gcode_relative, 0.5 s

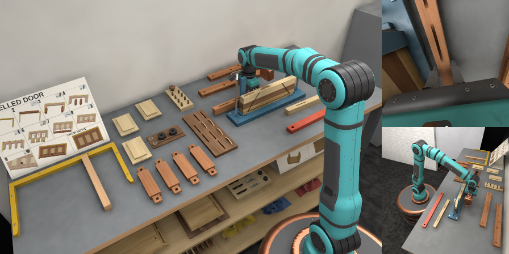R 740 -3 34, 0 0 -100, 99 14 0, 26. Base. Camera -309 616 915, 72 -22 -66, -35 -93 -8

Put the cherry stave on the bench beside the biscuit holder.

G91 G1 X22.4 Y60.7 Z46.3 A0.0 B0.3 C17.4 S0.0
